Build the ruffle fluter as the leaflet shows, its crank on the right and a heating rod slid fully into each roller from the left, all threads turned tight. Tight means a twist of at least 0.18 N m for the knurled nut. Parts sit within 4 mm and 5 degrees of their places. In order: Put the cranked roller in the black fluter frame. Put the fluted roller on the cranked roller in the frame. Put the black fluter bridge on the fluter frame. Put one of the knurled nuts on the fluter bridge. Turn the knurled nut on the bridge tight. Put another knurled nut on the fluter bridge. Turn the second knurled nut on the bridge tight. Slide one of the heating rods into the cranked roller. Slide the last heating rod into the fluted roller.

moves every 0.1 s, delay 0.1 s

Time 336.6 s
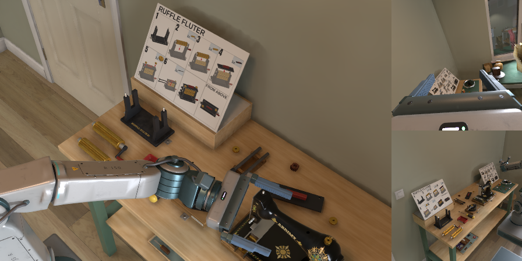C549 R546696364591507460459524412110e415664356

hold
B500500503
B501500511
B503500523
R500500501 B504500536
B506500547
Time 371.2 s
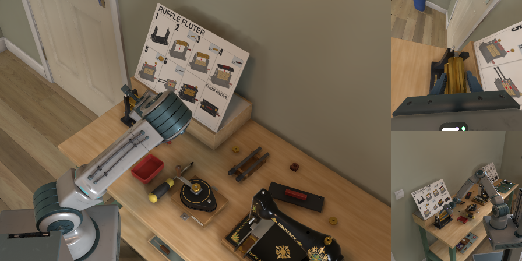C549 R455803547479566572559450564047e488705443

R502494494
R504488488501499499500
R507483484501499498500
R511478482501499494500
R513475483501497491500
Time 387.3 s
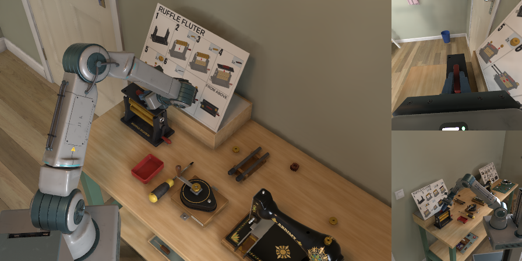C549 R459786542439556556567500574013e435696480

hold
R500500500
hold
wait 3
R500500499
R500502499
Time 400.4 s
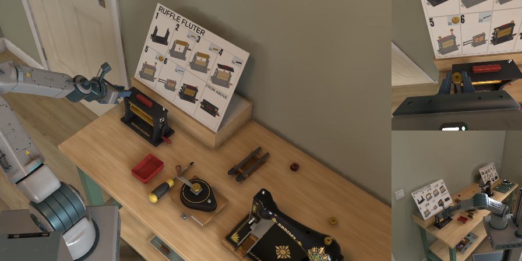C549 R443790552553561559574501433024e365701466

R501504500500500501511
hold
hold
R500499500500500500500
R499499499498500501500
R499500500496500503500
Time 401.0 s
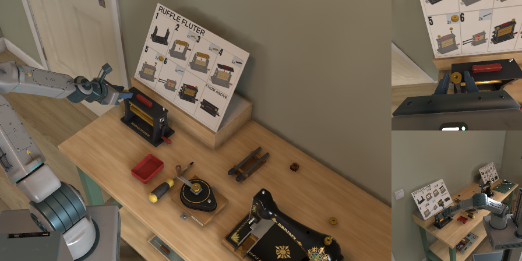C549 R443791552553561559574501433035e365701466

R500501500494500506500
R501501499490500509500
R500501499487500511500
R500500500486500513500
R499500499486500513500e553479502
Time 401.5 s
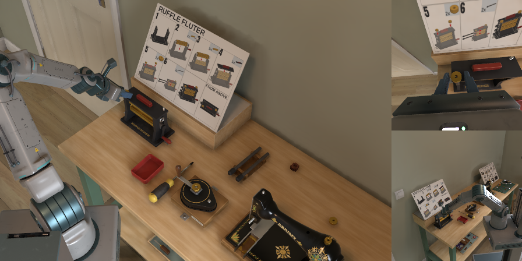C549 R443792551545574550574500432035e380690466

R499499499486500513500
R498500499486500513500
R499501499486500513500
R500502499486500514500
R499502499486500514500
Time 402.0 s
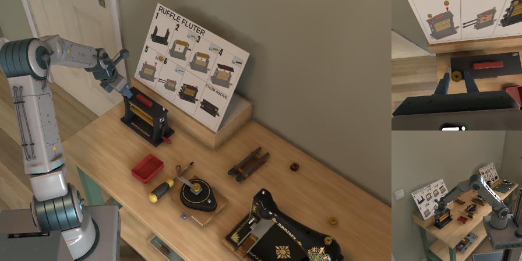C549 R443792551526592529574500432035e404684469

R499502499486500513500
R499502499486499513500
R499502500488499511500
R500501500491500508500
R500500499495500505500
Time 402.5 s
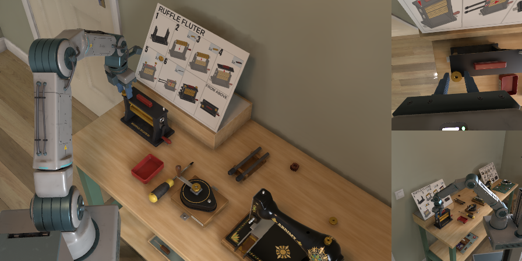C549 R442793551504600505574500433035e417689476

hold
hold
hold
hold
hold
R500500500500500500465
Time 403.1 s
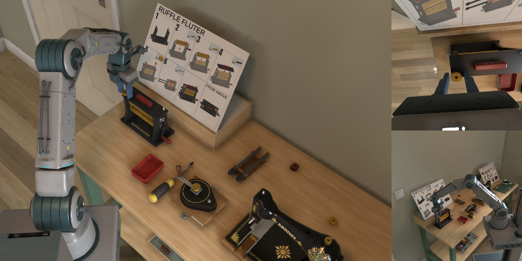C549 R442793551500600501574501433035e419691477

hold
hold
hold
R501500499499512500500
R500501499499534500500e487504503
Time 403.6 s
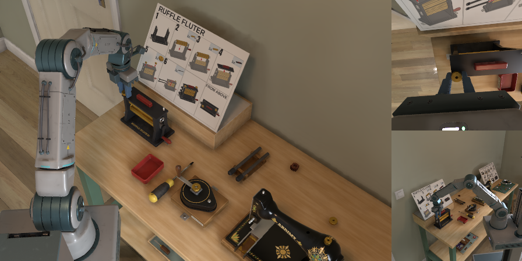C549 R442793551500600501573501432024e419691477

R500501499500550500500
R500501499499556500500
R500501499499557500500
R500501499499557500500e480506505
R500501499499557500500
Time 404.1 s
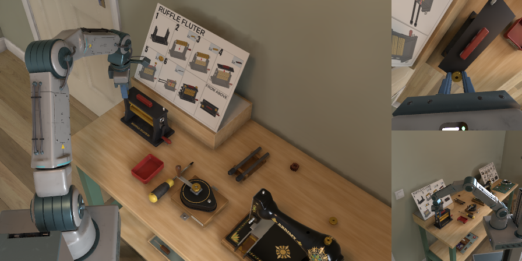C549 R442793551500600501493501400024e412692479

R501501499499557500500
R501501499499557500500
R501501499499557500500e482510505
R500501499499557501500
R500501499499557501500e482511506
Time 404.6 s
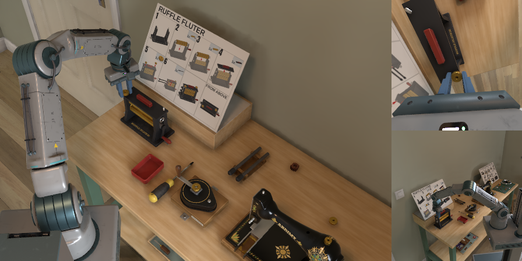C549 R442793551500600501412501453024e403696481

R500501499499557501500
R500501499500557500500
R500501499500557500500e483513505
R500501499500557501500
R500501499500557501500
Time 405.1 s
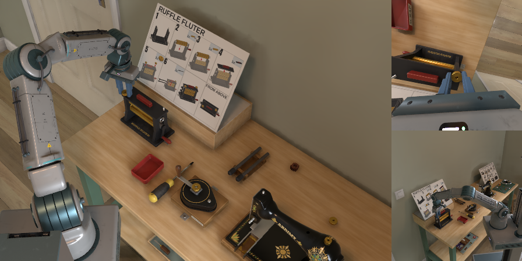C549 R442793551501600501413500549024e394701483

R500501499499556501500e485515506
R500501499500556501500
R500501499500557500500
R500501499499557500500e487516505
R500501499500557500500
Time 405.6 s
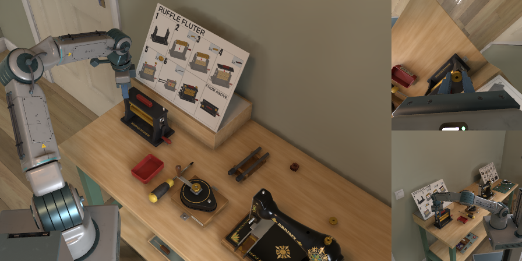C549 R442793551500600501495499600024e387708486

R500501499500557500500e488516505
R500501499499557500500
R500501499499557500500e490517505
R500501499500557500500
R500501499500544500511
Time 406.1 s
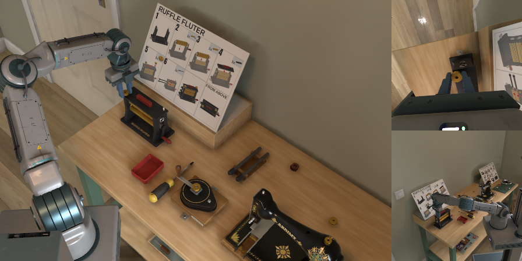C549 R442793551500600501582499557024e381716488

R500501499500523500500
hold
hold
R500500500500487500500e501500501
R500500500500466500500
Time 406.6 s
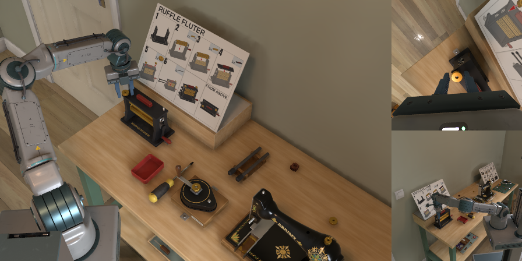C549 R442793550501600501595499531035e380719489

R500500500500450500500
R500499500500444500500e510486497
R501499500500444500500
R500500500500444500500
R500499500500443500500e511486496
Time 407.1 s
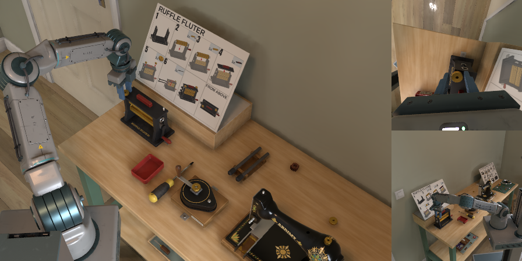C549 R442793551500600501536499593035e383713487

R500499500500443500500
R500500500500444500500
R500500500500444500500e513486495
R501500500500444500500
R500500500500443500500
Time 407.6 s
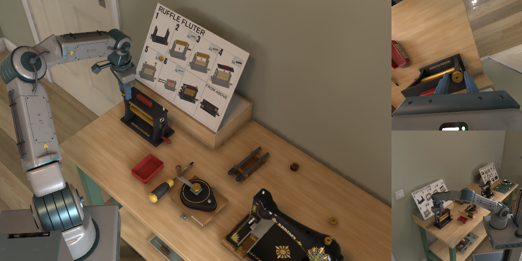C549 R442793550500600501440499580035e390705485

R500499500500444500500e514488495
R500499499500444500500
R500500500500444500500
R500500500500443500500e515490495
R500500500501443500500
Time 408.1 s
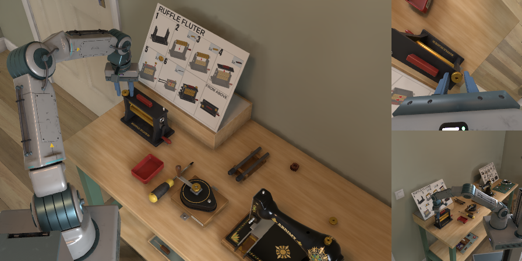C549 R442793551500600500400500492035e398699483

R499499500501444500500
R501499500500444500500e515492496
R501500500500444500500
R500500500500444500500
R500499500500444500500
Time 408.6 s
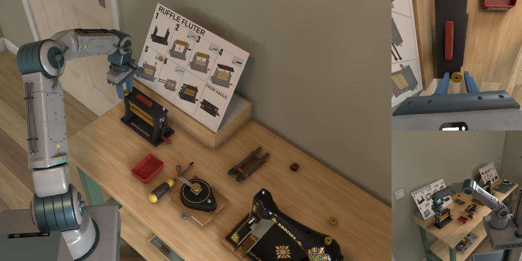C549 R442793551500600501454501411035e406695481

R500499500500444500500e515494496
R500500501501444500500
R500500500501444500500
R501500499500444500500
R500500500500455500500e510498497
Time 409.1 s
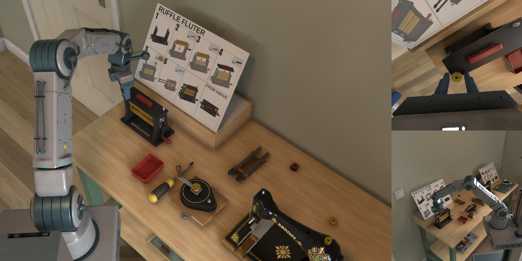C549 R442793550500600501550501413035e415692478

R500500500500477500500
hold
R500500500500500500500
R500500500501500500465
hold
hold
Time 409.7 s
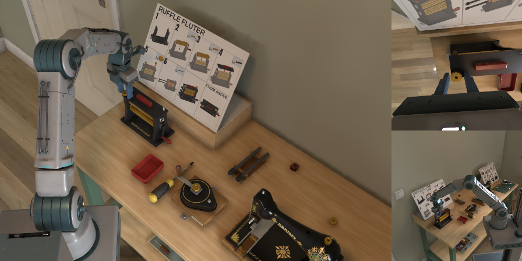C549 R442793551500600501574500433035e418691478

hold
hold
hold
R500500499499523500500
R500500499499545500500
R500500499500556500500
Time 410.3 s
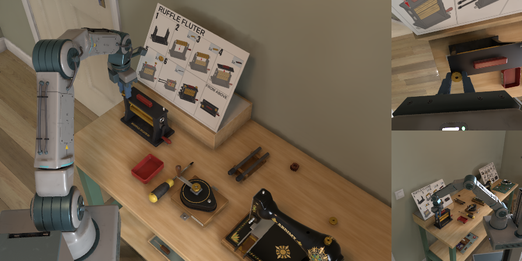C549 R442793551500600501559501419024e417691478

R500500499500556500500e482505504
R500500499499557500500
R500500499499557500500
R500500499500557500500
R500500499500556500500e482508505
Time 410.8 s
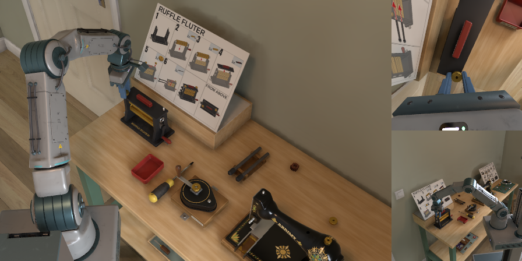C549 R442793551500600501463501407024e409693480

R500500499499556501500
R500500499499556501500
R500500499499557500500e482510506
R500500499499557500500
R500500499500556500500e482512506
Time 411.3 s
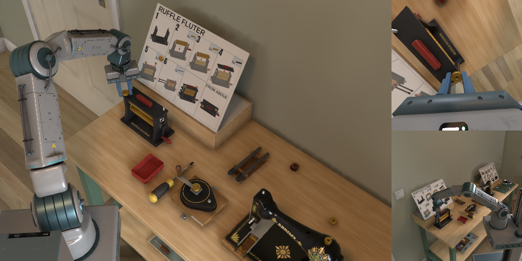C549 R442793551500600501402501482024e400698482

R500500499500556500500
R500500499500556500500
R500500499500557501500e485513505
R500500499500557501500
R500500499500556500500
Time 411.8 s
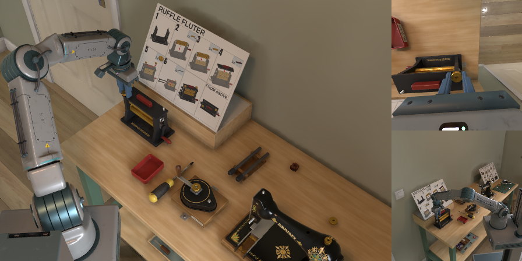C549 R442793551500600501432499573024e392704484

R500500499500556500500e486515505
R500500499500556500500
R500500499500557500500
R500500499500557500500e487516505
R500500499500556500500
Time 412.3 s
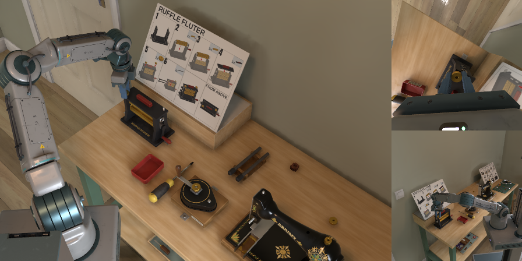C549 R442793551500600501526499597024e385711487

R500500499500556500500
R500500499500557501500e492516505
R500500499500553500511
R500500499499534500500
hold
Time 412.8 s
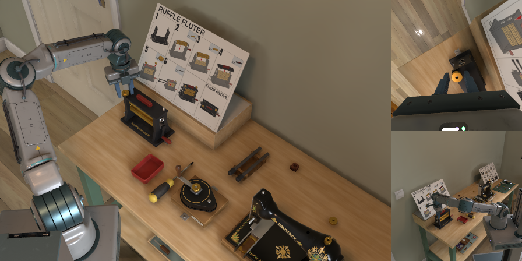C549 R442793551501600501594499535035e380719489

R501500500500502500500
R500500500500496500500
R500500500500478500500
R500500500500457500500e506490498
R501500500500446500500
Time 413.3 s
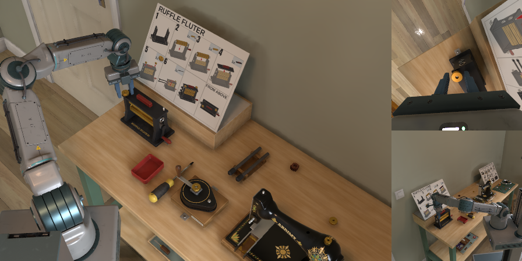C549 R442793551500600501587499549035e380718489

R500500499500444500500
R500499500500443500500e510485496
R500499500500443500500
R500500500500444500500e510487496
R500500500500444500500
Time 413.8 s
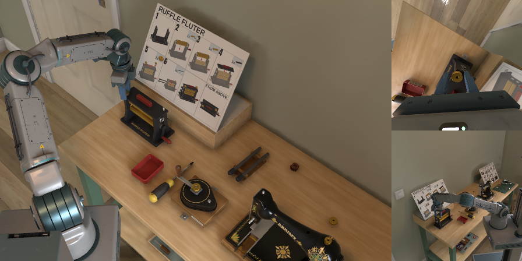C549 R442793551500600501506499600035e385711487

R500500500500444500500
R500499500500443500500e513487495
R501499500500443500500
R500500500500444500500
R500499500500444500500e515487495
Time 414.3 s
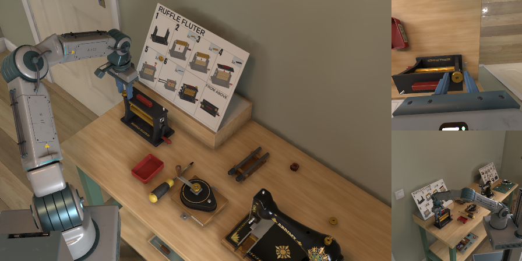C549 R442793551500600501419500558035e391704484

R500500500500444500500
R500500500500444500500
R500500500500444500500e515490496
R500499500500443500500
R499500500500443500500
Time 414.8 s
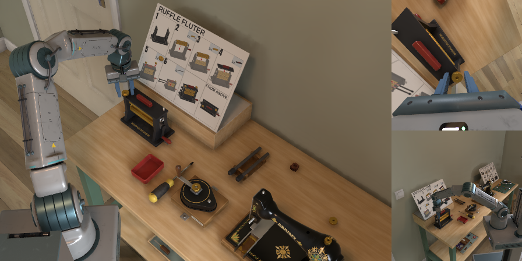C549 R442793550500600501407500463035e400698482

R500499500500444500500e516492495
R501500499500444500500
R500500500500444500500
R500500500500444500500e515494496
R500499500501444500500
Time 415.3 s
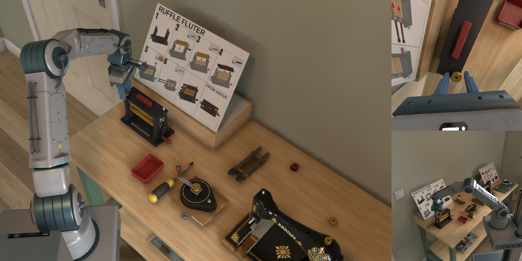C549 R442793550500600500482500402035e409694480

R500499500501443500500
R501499500500444500500
R501500500500448500500e513498498
R499500500500466500500
R499500500500486500500
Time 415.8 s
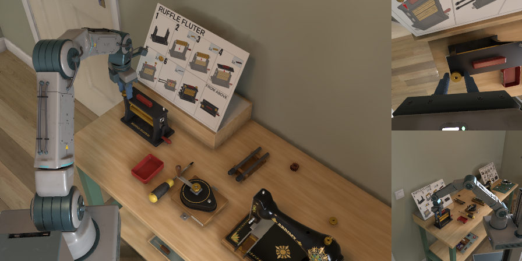C549 R442793551500600501570500429035e417691478

R500500500
R501500500500500500465
hold
hold
hold
hold
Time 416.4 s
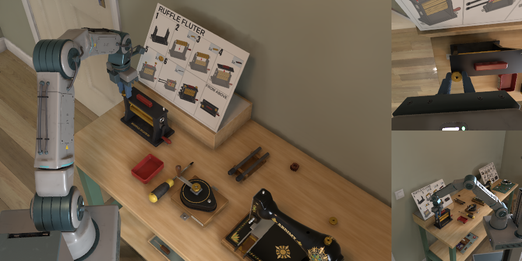C549 R442793551500600501574500433025e417691478

hold
R500500499500523500500
R500500499500545500500
R500500499500556500500
R500500499500557500500e482505504
R500500499500557500500
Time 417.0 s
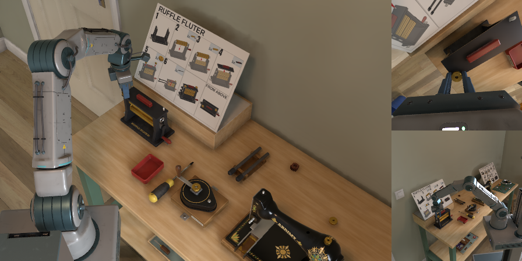C549 R442793551500600501523501403025e414692478

R500500499500557500500
R500500499500557500500e482507505
R500500499500557500500
R500500499500557500500
R500500499500557500500e483509505
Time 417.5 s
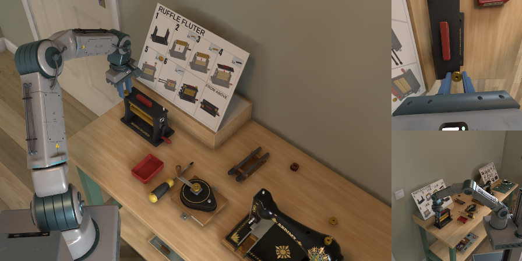C549 R442793551500600501430501429025e405695481

R500500499500557501500
R500500499500556501500e482512506
R500500499499556500500
R500500499499556500500
R500500499499557501500
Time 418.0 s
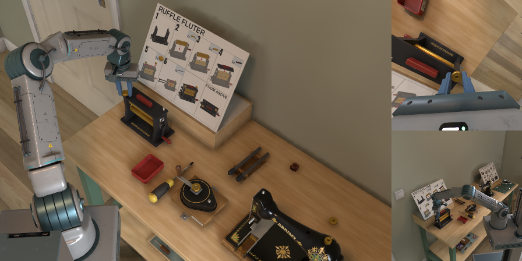C549 R442793551500600501402500521025e396700483

R500500499500557501500e485513505
R500500499500557500500
R500500499500556500500
R500500499500556500500e486515505
R500500499500556500500
